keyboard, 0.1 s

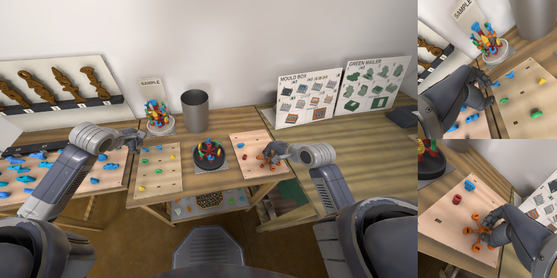R 279 558 325, 0 100 0, -19 0 98, 13, tips 15 32 124, 24 60 125, 6 60 125, -10 40 64, -21 39 58. L -298 483 334, 0 100 0, 18 0 -98, 25, tips 15 -27 124, 24 -67 125, 6 -67 125, -10 -40 66, -22 -40 59. Base. Head -3 52. Camera 595, 0 79 62, 100 0 0

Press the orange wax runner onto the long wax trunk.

R> x13 ring 0 0 -2
